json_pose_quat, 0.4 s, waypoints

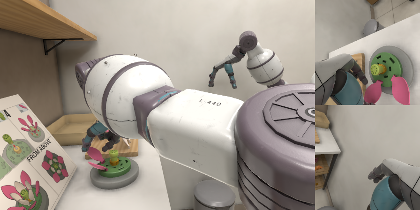R 684 -112 1022, 0 0 -100, 100 0 0, 119, tips 21 -14 152, 30 130 154, 6 130 155. L 680 627 890, 44 38 -81, -15 92 36, 33, tips 21 -22 153, 22 -95 155, 9 -55 93. Base. Camera 110 858 1151, 74 -64 -21, -66 -75 -2
{"right": {"position": [0.684, -0.112, 1.022], "rotation": [0.001, 0.707, 0.707, -0.002], "gripper": 0.119, "thumb": [0.021, -0.014, 0.152], "index": [0.030, 0.130, 0.154], "middle": [0.006, 0.130, 0.155]}, "left": {"position": [0.680, 0.627, 0.890], "rotation": [0.235, -0.030, 0.952, 0.194], "gripper": 0.033, "thumb": [0.021, -0.022, 0.153], "index": [0.022, -0.095, 0.155], "middle": [0.009, -0.055, 0.093]}, "base": [0.000, 0.000, 0.000]}

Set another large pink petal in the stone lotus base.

{"right": {"position": [0.684, -0.113, 1.022], "rotation": [0.001, 0.707, 0.707, -0.003]}, "left": {"position": [0.753, 0.584, 0.915], "rotation": [0.210, -0.088, 0.955, 0.188], "thumb": [0.022, -0.022, 0.153], "middle": [0.009, -0.055, 0.092]}}
